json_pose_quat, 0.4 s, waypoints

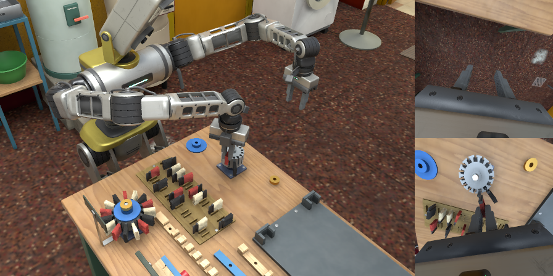R 436 102 125, 0 0 -100, 88 47 1, 8. L 441 420 186, 0 0 -100, -100 7 0, 50. Base. Camera 1052 -566 1010, -54 51 -67, 67 74 2
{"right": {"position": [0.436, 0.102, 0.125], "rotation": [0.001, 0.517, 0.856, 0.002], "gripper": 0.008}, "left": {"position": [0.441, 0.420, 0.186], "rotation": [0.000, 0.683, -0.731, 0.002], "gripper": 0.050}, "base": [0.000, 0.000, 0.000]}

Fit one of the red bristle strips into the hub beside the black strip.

{"right": {"position": [0.436, 0.101, 0.110], "rotation": [0.001, 0.521, 0.854, 0.002], "gripper": 0.000}}
